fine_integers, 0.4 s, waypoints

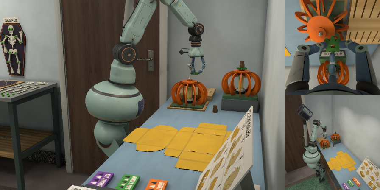R 363 222 990, 2 1 -100, 64 77 2, 36, tips 0 -24 145, 25 14 145, -23 12 145. Base. Camera 368 -1723 1307, -17 96 -24, 99 17 -1
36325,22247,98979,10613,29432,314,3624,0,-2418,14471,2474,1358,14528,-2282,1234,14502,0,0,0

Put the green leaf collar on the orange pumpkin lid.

32848,19220,99157,10386,29610,81,2131,0,-1710,14168,1282,762,14033,-1176,648,14005,-10,22,0
